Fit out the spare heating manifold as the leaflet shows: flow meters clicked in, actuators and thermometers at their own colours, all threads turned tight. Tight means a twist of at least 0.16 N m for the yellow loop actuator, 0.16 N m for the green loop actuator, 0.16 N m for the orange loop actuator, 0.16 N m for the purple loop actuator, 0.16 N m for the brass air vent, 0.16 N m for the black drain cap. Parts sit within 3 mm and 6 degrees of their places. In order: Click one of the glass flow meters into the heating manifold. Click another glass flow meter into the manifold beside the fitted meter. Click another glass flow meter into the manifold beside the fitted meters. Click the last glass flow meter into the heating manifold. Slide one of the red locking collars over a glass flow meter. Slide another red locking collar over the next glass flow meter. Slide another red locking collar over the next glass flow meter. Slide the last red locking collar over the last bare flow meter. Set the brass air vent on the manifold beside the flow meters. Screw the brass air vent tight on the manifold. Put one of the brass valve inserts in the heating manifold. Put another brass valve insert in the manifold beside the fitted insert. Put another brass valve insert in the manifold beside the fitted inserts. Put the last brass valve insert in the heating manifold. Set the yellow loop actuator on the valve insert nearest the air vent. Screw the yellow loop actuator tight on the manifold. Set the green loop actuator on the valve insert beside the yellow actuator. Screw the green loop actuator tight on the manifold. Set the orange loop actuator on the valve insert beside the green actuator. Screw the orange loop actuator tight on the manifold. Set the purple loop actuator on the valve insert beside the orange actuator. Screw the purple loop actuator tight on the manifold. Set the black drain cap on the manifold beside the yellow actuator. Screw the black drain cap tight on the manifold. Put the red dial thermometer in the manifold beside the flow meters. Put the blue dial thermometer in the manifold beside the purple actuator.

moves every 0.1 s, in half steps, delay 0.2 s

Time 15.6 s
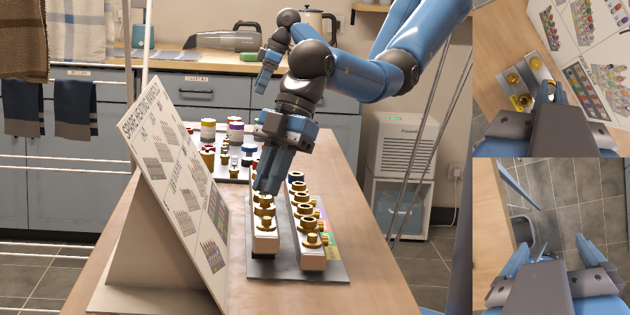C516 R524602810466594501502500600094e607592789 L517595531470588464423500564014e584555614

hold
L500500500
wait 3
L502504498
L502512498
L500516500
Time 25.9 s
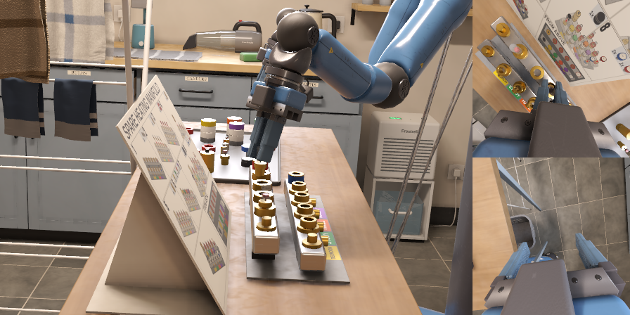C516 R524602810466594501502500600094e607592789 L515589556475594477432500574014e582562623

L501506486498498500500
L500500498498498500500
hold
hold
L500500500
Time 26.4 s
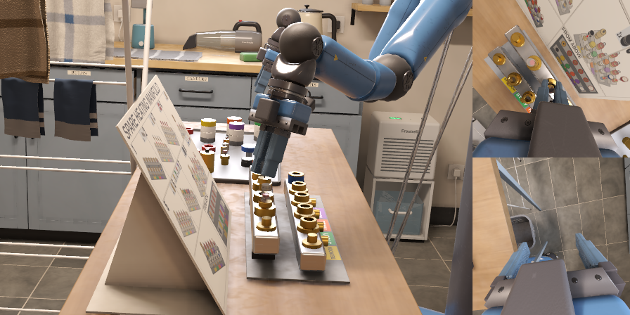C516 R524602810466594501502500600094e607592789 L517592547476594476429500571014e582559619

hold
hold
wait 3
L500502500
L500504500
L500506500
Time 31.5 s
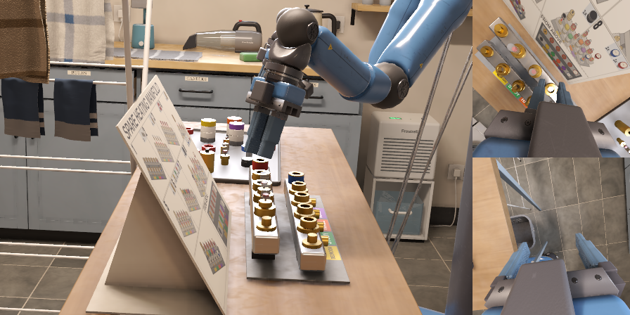C516 R524602810466594501502500600094e607592789 L514587563474594478436500577029e582565626

L483500605500518500500
L483504605502518500500
L483506605502518500500
L483510605500518500500
L483514605500518498500
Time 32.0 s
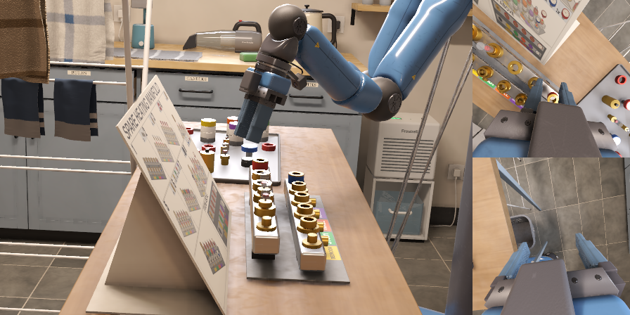C516 R524602810466594501502500600094e607592789 L509587591470594483450500587034e583574640

L483520603502518498500
L483524601502518500500
L483528601500520500500
L483530601500520500500
L483530601502518500500
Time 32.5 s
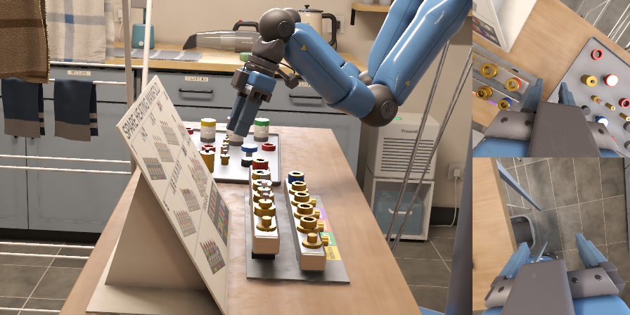C516 R524602810466594501502500600094e607592789 L505592620468594488466500594034e585581653

L485528601502518500500
L485526597500518500500
L486522593500516502500
L489518577502512500500
L492512556502510500500
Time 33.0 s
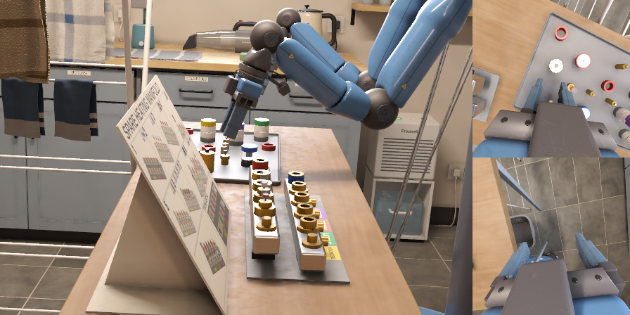C516 R524602810466594501502500600094e607592789 L500600648466594494483501599034e588584665

L494506532
L497502516500504500500
hold
hold
hold
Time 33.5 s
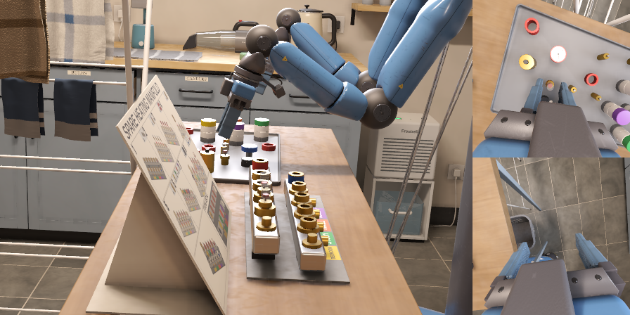C516 R524602810466594501502500600094e607592789 L498603662466594497491500600034e589585670

hold
L500500500
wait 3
L502504500
L504510500
L504522500
L502534500
L500540498
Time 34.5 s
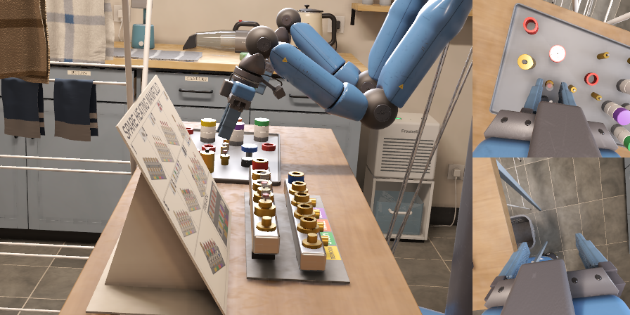C516 R524602810466594501502500600094e607592789 L498604662466594497491500600034e589585670

L500538498
L502524500
L502512502
L500506500
L500502500
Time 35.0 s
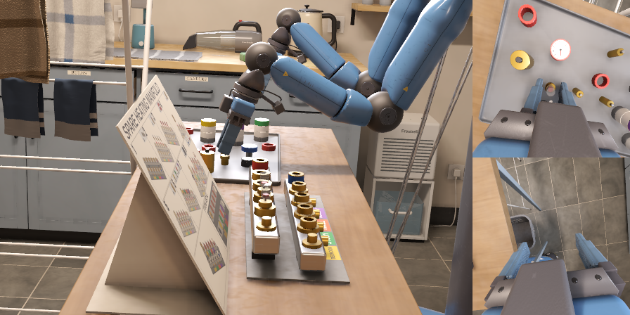C516 R524602810466594501502500600094e607592789 L498613662466594497491500600034e593587670

hold
L500498500500500500466
hold
hold
hold
hold
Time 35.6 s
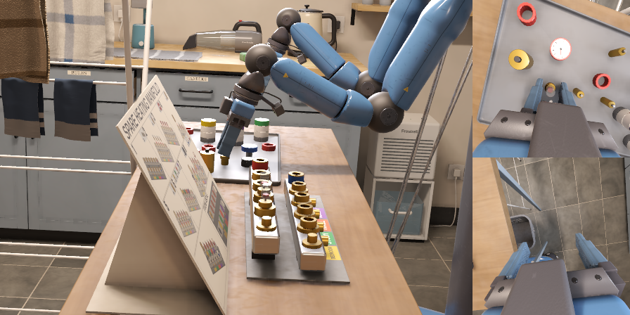C516 R524602810466594501502500600094e607592789 L498614662466594497491500600034e593587670

hold
hold
hold
L502490496
L503478490500498500500
L506458472500494500500
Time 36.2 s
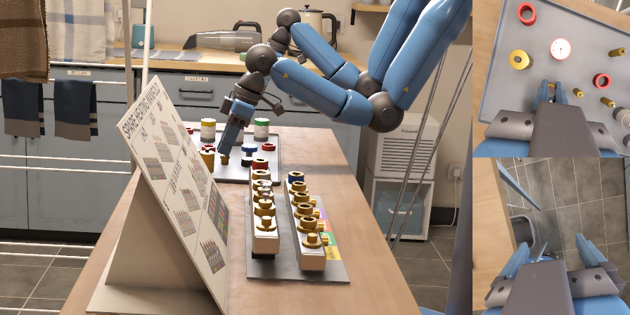C516 R524602810466594501502500600094e607592789 L499614662466594497491500600014e593587670

L509440453500490500500
L512432435500486500500
L513432425500484500500
L515436419500482500500
L516442415500482500500
